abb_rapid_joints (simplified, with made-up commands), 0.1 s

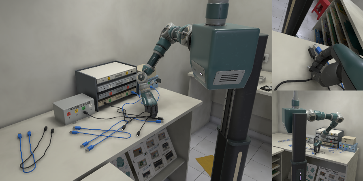R joints 23 89 -76 107 -60 47 66, 215 -331 18, -4 -1 -100, -25 97 0, 9, tips 15 36 124, 24 59 125, 6 59 125, -10 41 57, -22 41 52. Torso joints 824. Base. Camera 425 785 639, -9 -92 -38, -99 11 -1
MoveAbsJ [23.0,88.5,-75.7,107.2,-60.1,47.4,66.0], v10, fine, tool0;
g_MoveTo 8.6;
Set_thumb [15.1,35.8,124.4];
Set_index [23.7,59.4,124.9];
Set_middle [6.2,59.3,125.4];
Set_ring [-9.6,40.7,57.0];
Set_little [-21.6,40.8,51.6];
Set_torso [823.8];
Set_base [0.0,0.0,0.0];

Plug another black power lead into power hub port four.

MoveAbsJ [23.9,90.4,-74.6,109.6,-60.8,48.4,67.6], v100, fine, tool0;
g_MoveTo 0.0;
Set_thumb [18.1,62.8,112.4];
Set_index [21.6,46.4,119.9];
Set_middle [5.2,45.3,118.4];
Set_ring [-10.6,42.6,57.2];
Set_little [-21.2,40.7,51.5];
Set_base [0.0,0.1,0.0];
